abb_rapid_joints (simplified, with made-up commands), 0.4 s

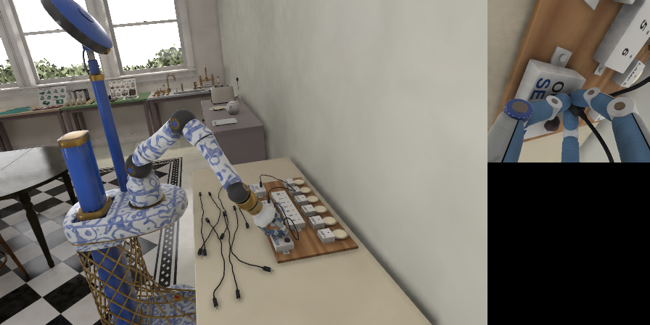R joints 34 48 -11 94 76 34 -101, 588 -318 51, 60 6 -80, 80 -4 60, 5, tips 0 -6 144, 11 5 145, -11 9 147. Torso joints 567. Base. Camera 347 -1290 750, 12 92 -38, 98 -16 -9
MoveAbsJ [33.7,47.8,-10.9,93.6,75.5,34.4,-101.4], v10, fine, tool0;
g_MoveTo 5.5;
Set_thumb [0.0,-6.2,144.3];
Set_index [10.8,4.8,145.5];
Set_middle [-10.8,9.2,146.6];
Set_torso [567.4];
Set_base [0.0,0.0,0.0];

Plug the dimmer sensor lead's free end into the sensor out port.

MoveAbsJ [33.3,47.6,-11.3,93.5,74.6,34.6,-100.3], v10, fine, tool0;
g_MoveTo 9.1;
Set_thumb [0.0,-7.7,144.2];
Set_index [12.1,5.4,145.6];
Set_middle [-12.0,9.5,146.8];
Set_base [0.1,0.0,0.0];
